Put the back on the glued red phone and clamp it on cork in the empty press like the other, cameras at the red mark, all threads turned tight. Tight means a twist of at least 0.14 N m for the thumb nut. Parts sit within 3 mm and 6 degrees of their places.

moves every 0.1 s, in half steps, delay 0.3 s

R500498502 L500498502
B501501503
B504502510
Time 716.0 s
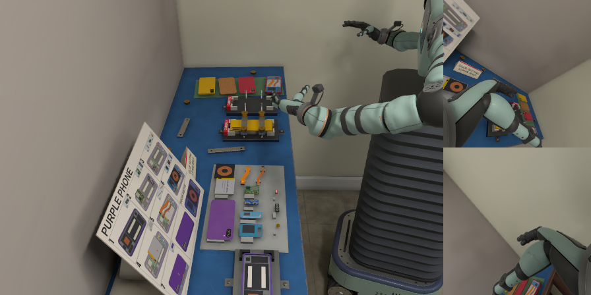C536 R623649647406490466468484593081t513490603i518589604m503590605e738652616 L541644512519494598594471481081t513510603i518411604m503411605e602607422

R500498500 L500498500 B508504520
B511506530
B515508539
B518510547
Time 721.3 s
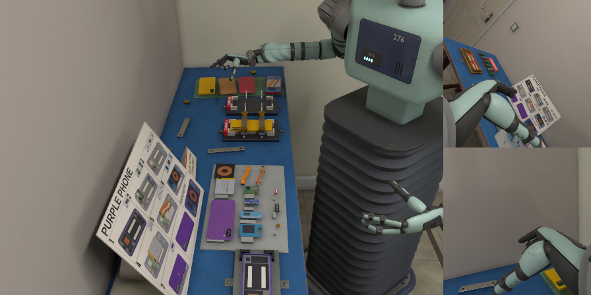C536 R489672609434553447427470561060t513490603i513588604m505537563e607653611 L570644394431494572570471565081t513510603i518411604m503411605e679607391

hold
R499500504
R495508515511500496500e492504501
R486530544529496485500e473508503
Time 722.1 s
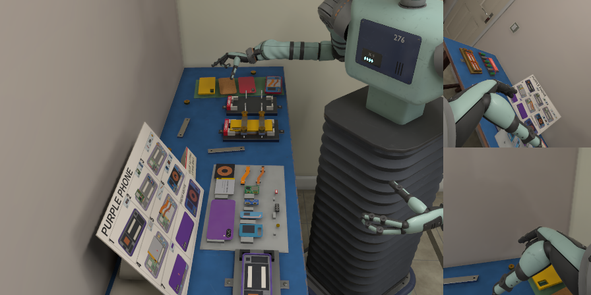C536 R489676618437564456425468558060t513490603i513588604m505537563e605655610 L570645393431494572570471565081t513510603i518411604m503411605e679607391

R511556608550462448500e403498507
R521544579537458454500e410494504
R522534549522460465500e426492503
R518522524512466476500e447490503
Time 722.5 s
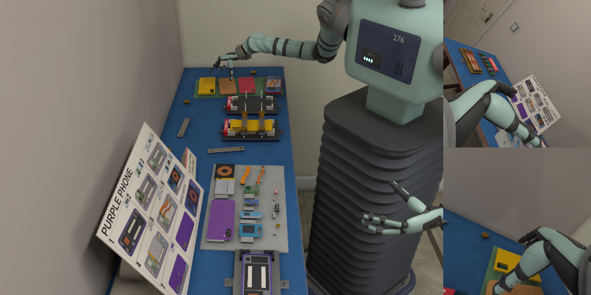C536 R487693645469594486408475530060t513490603i513588604m505537563e586657612 L570644394431494572570471565081t513510603i518411604m503411605e679607391

R510510510507478485500e467492500
hold
hold
hold
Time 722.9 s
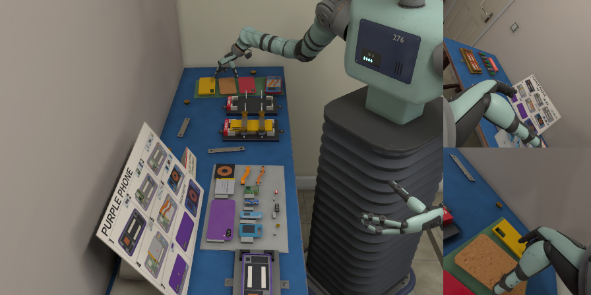C536 R492702658497600499400497497060t513489603i513588604m505537563e570655613 L570644394431494572570471565081t513510603i518411604m503411605e679607391

hold
hold
R500496498
hold
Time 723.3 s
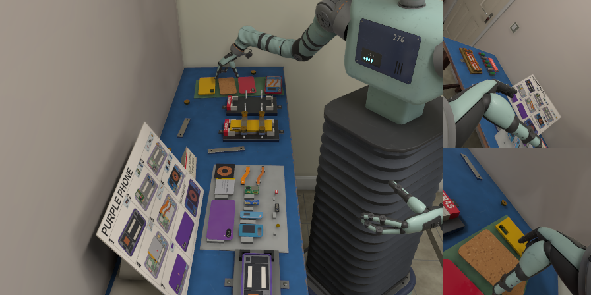C536 R492702658500600500400500494060t513490603i513588604m505537563e568654613 L570644394431494572570471565081t513510603i518411604m503411605e679607391

hold
R500496500
hold
Rt500502501i500498501
Rt500504501i500495501m500500499
Rt500516503i500484503m500500497
Rt500503501i500498501m500500499
Rt500499500i500505499m500500501
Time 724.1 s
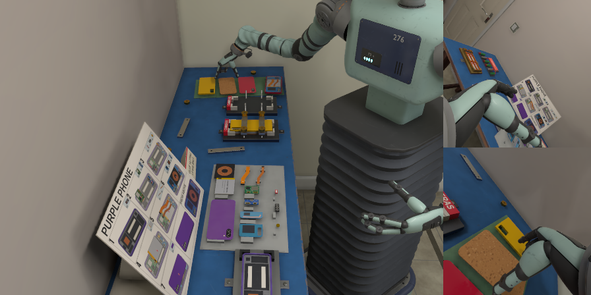C536 R492702658500600500400500494060t513490603i513587604m505537563e568654613 L570644394431494572570471565081t513510603i518411604m503411605e679607391

hold
hold
Rt500497499i500503499
hold
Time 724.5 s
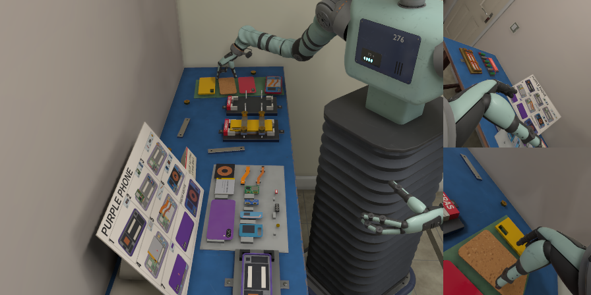C536 R492702658500600500400500494050t513497605i513582606m505537562e568654613 L570644394431494572570471565081t513510603i518411604m503411605e679607391

hold
hold
R502512500i500501500
R502526500
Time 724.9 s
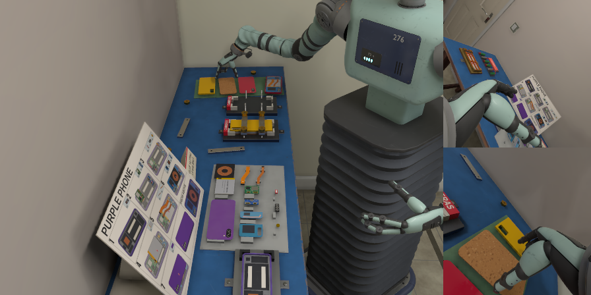C536 R492702658500600500400500494056t513492604i513586605m505537563e568654613 L570644394431494572570471565081t513510603i518411604m503411605e679607391

R500534500
R500536500
R500528500
R500518500
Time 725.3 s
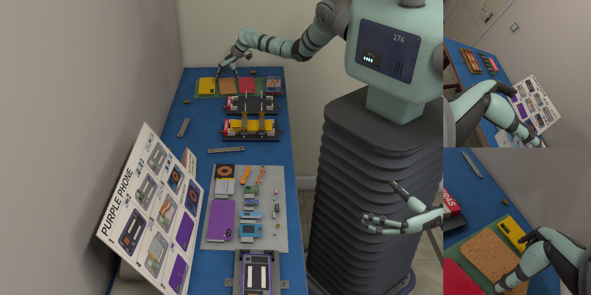C536 R492705658500600500400500494057t513492604i513587605m505537563e568655613 L570644394431494572570471565081t513510603i518411604m503411605e679607391

hold
hold
hold
R500498500
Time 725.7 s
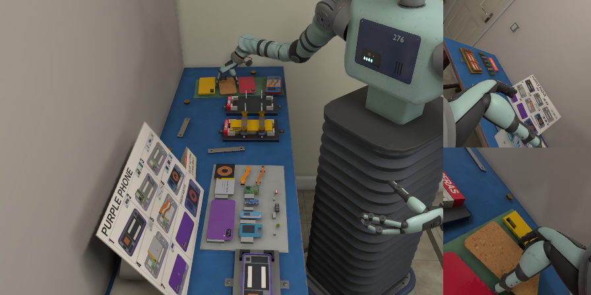C536 R492712658500600500400500494058t513492604i513587605m505537563e565655612 L570644394431494572570471565081t513510603i518411604m503411605e679607391

hold
hold
hold
Rt500507501i500494501
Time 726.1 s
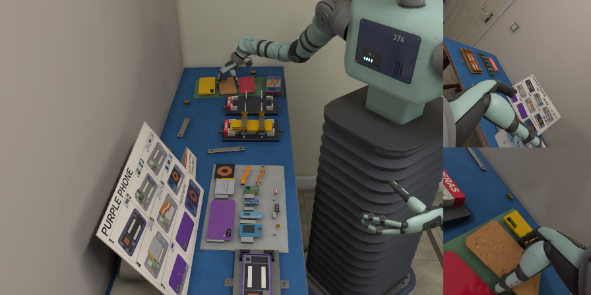C536 R492712658500600500400500494058t513492604i513587605m505537563e565655612 L570644394431494572570471565081t513510603i518411604m503411605e679607391

Ri500493501
Rt500506500
Rt500501500i500499500
Rt500504501i500496501m500500499
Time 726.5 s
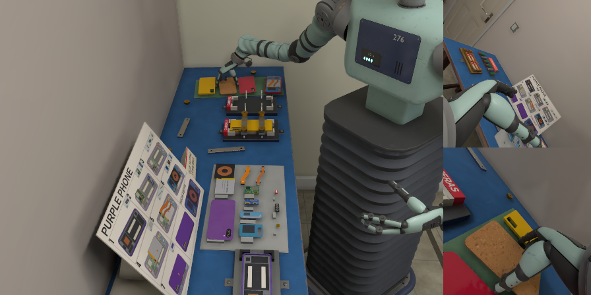C536 R492712658500600500400500494056t513493604i513585605m505537563e565655612 L570644394431494572570471565081t513510603i518411604m503411605e679607391

Rt500508502i500492502m500500497
Rt500511502i500489502
Rm500500497
Rm500500497
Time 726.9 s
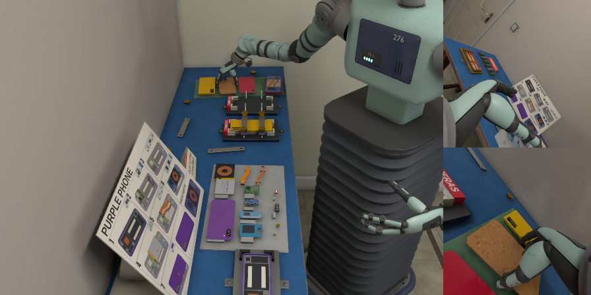C536 R492712658500600500400500494050t513497604i513581605m505537563e565655612 L570644394431494572570471565081t513510603i518411604m503411605e679607391

Rt500510501
R500492498m500500497
R502478498500504500500
R505466495500514500500
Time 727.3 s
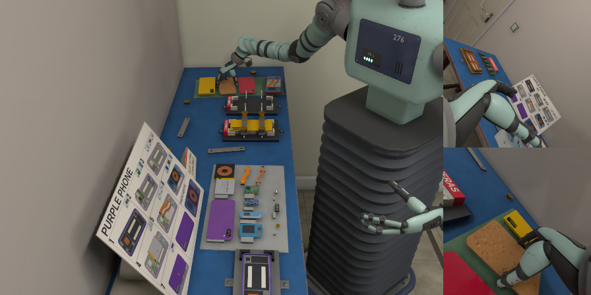C536 R492712658500600500400500494048t513498605i513580606m506537558e565655612 L570644394431494572570471565081t513510603i518411604m503411605e679607391

R508458487500532500500m500500498
R512454480500546500500e547528478
R515460474498550502500e540532469
R517468471498552502500m500501498e533534461
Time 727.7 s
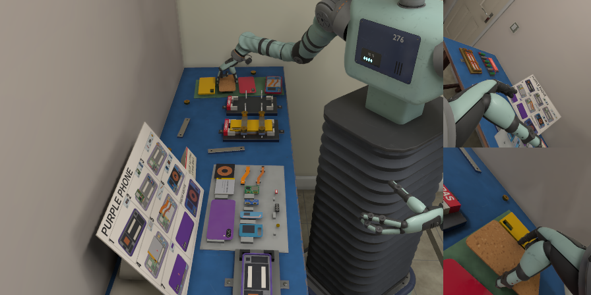C536 R493707658500600500400500502048t513498605i513580606m506537556e568656611 L570644394431495572570471565081t513510603i518411604m503411605e679607391

R519474463500554500500
R522476457500554500500
R527482452498552500500
R530486444498552500500
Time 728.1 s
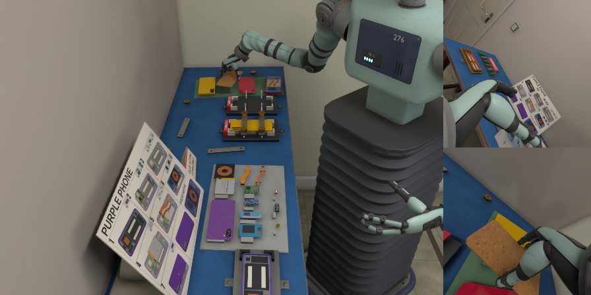C536 R496699652500600500408500540048t513498605i513580606m506538554e577663605 L570645394431494572570471565081t513510603i518411604m503411605e679607391

R535492439500552498500
R538496434500552498500
R542500426498552498500
R542504426498552498500
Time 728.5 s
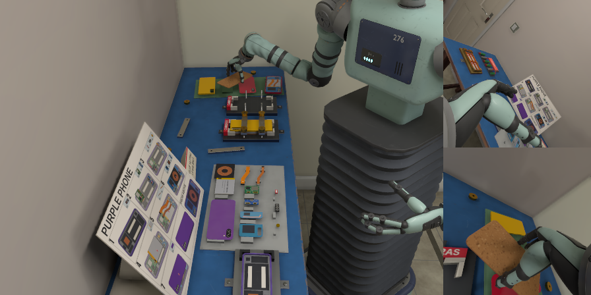C536 R503696640499600500432499573048t513498605i513580606m506538553e581671591 L570644394431494572570471565081t513510603i518411604m503411605e679607391

R537508431498552498500e494512408
R533512441498552498500e500504433
R527518450498552498500e500502453
R521524459498546498500e500500467
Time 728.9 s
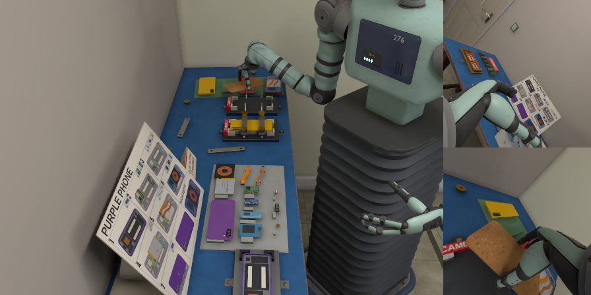C536 R512696625499600500466500594048t513498605i513580606m506538553e580678569 L570645393431494572570471565081t513510603i518411604m503411605e679607391

R515530472498532498500e505500485
R507526485498518500500e509500497
R503514494e504500501
R500502500500502500500e500500502
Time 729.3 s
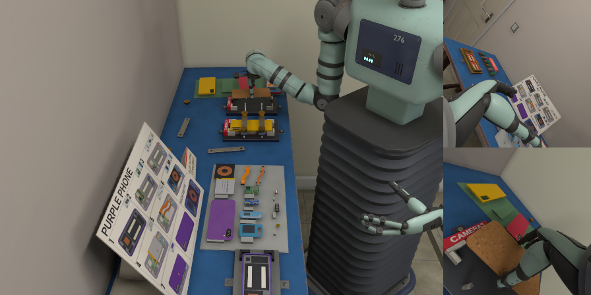C536 R518700614500600500502500600048t513498605i513580606m506538553e581678558 L570645393431494572570471565081t513510603i518411604m503411605e679607391

hold
hold
hold
hold
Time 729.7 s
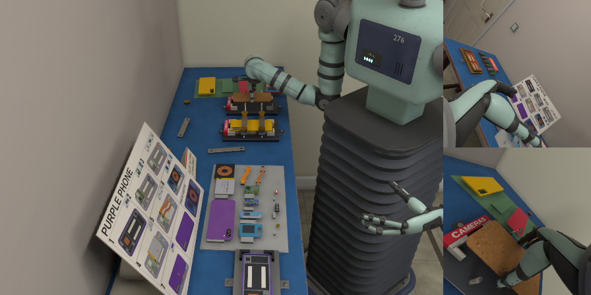C536 R519703613500600500508500600048t513498605i513580606m506538553e582678557 L570645393431494572570471565081t513510603i518411604m503411605e679607391

R499500504
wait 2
R500512500e508500512
R500524498498500498500e517498521
R502522500e517498521
R502518502e515498519
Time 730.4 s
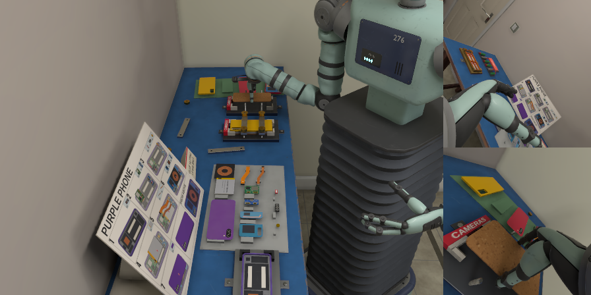C536 R518703613500600500508500600048t513498605i513580606m506538553e582678558 L570645393431494572570471565081t513510603i518411604m503411605e679607391

R500516500e511500516
R500514500e510500514
hold
R500500502
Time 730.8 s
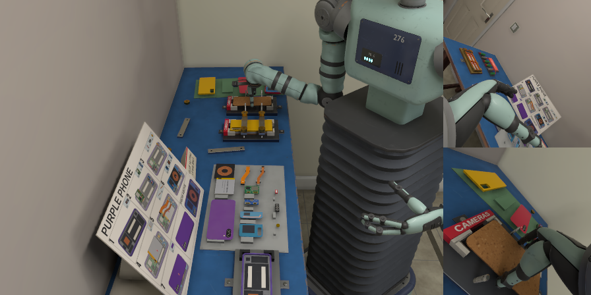C536 R519708613501600500508500600048t513498605i513580606m506538553e585678562 L570645393431494572570471565081t513510603i518411604m503411605e679607391

hold
hold
R500500502t500505501i500495501
Rt501500500i501500500e506498511
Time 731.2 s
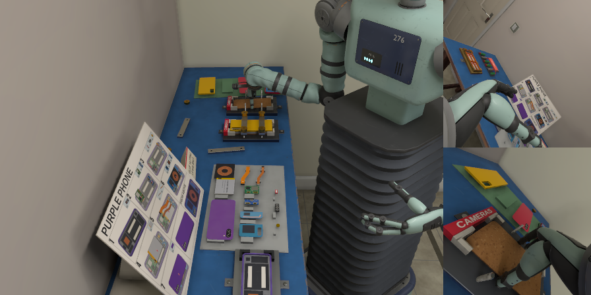C536 R519710612501600500508500600048t513498605i513580606m506538553e586678564 L570645393431494572570471565081t513510603i518411604m503411605e679607391

Rt500499500i500501500
Rt500499500i500502500e506498513
R500498502t500498500i500502500
R502494502500498500500t500497500i500502500e501502496
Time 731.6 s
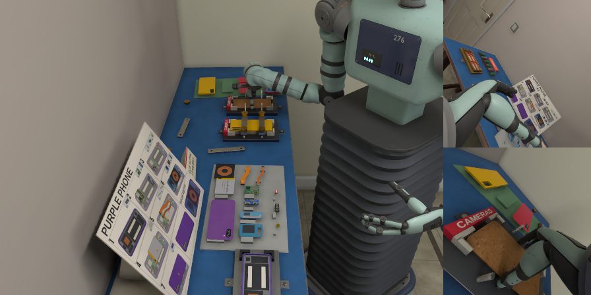C536 R519710612501600500508500600049t513497605i513581606m506538553e586678565 L570645393431494572570471565081t513510603i518411604m503411605e679607391

R503486507500492500500t500497499i500503499e508500499
R506480513500482500500t500497499m500499503
R513478521500468500500t500497499i500503499m500500505
R517482527500454500500m500500505
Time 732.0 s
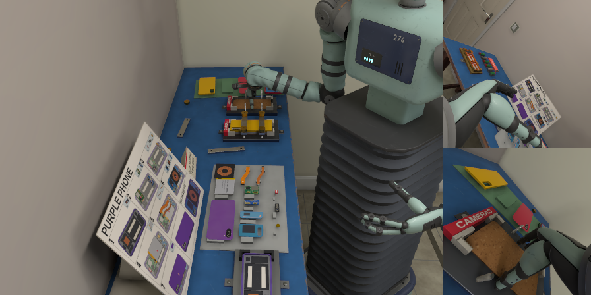C536 R519710613501600500507500600053t513495605i513583606m506538553e587678566 L570645393431494572570471565081t513510603i518411604m503411605e679607391

R521486532498450502500t500498500i500502500m500500505
R522488536498450502500m500499504
R525490541500450500500i500501500m500499504e574448584
R528492546500448500500
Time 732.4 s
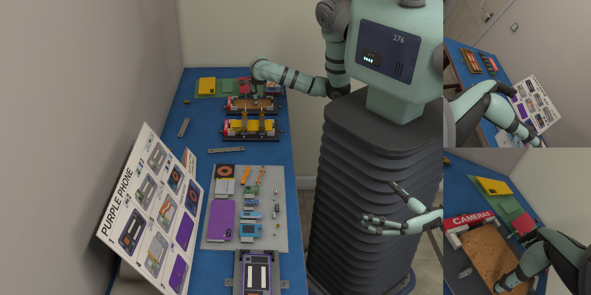C536 R521706617501600500484500599058t513492604i513587605m506538557e596675574 L570645393431494572570471565081t513510603i518411604m503411605e679607391

R532496550498448502500
R535496557498450502500
R539496564498450502500
R543498569498450500500e543408565
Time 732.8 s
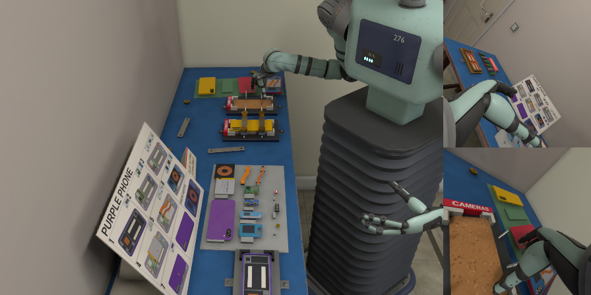C536 R527704625501600500447500585059t513491604i513587604m506536562e612664591 L570645393431494572571471565081t513510603i518411604m503411605e679607391

R541498566500450500500e528422550
R538498562500450502500e517432542
R535498557500450502500e504446537
R530498550500452500500e495466528
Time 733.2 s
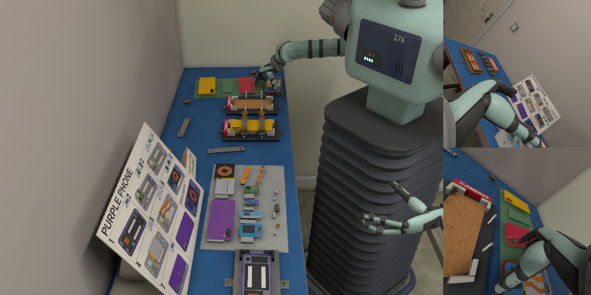C536 R535704638501600499419501558059t513491604i513588604m506536562e623645607 L570644394431494572571471565081t513510603i518411604m503411605e679607391

R521496540500464500500e492494511
R515496531500476502500e492512499
R509498516500486500500e495512495
Re498504498
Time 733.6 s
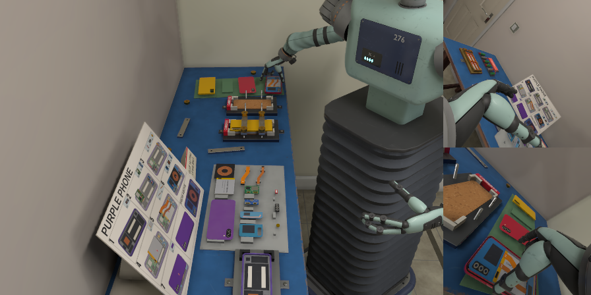C536 R543704651501600500403501525059t513491604i513588604m506536562e625633615 L570644394431494572571471565081t513510603i518411604m503411605e679607391

hold
hold
hold
hold
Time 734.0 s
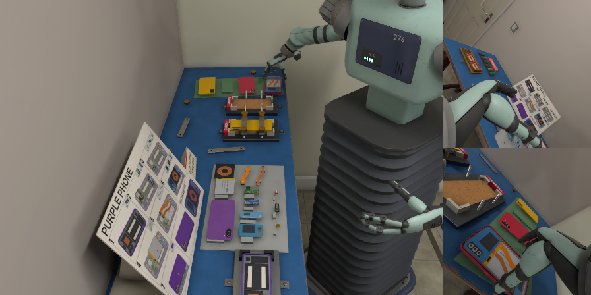C536 R546704655500600499401500513059t513491604i513588604m506536562e624635615 L570644394431494572570471565081t513510603i518411604m503411605e679607391

R498498498
R496498497
hold
hold
hold
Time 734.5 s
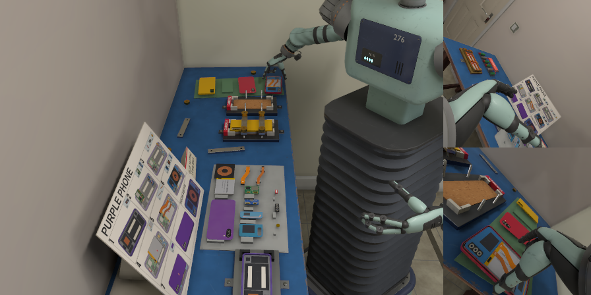C536 R546704655500600500401500513059t513491604i513588604m506536562e624635615 L570644394431494572570471565081t513510603i518411604m503411605e679607391

R498508498
R498518498502500502500e497526485
R498524500e494538477
R498524500e491530484
R498520498e491518492
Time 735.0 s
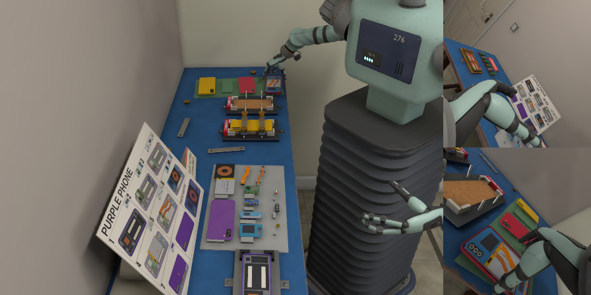C536 R545705655500600499401500513059t513491604i513588604m506536562e623636615 L570644394431494572570471565081t513510603i518411604m503411605e679607391

R498514500e495510495
R498506500
hold
hold
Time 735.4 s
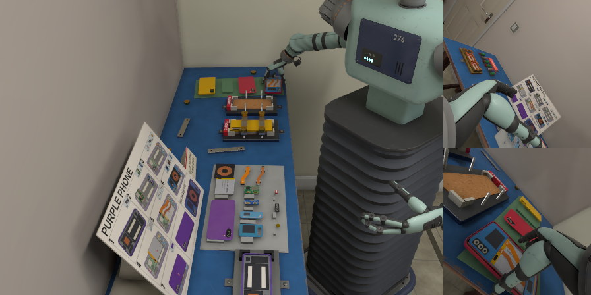C536 R545710655499600500401499513059t513491604i513588604m506536562e622642611 L570644394431494572570471565081t513510603i518411604m503411605e679607391

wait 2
Rt500506501i500498501
Rt500508501i500493501
Ri500489501
Rt499505500i500495500
Rt499505501i500499500
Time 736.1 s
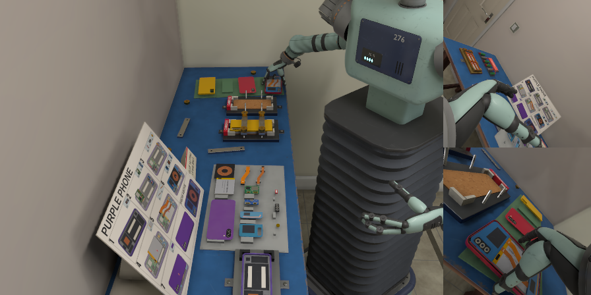C536 R545711655499600500401499513058t513492604i513588604m506536562e621643611 L570644394431494572570471565081t513510603i518411604m503411605e679607391

Rt500515502i500492502m500500498
Rt502522501i501481503m500500497
Rt502522500i501477502
Ri501476502m500500497
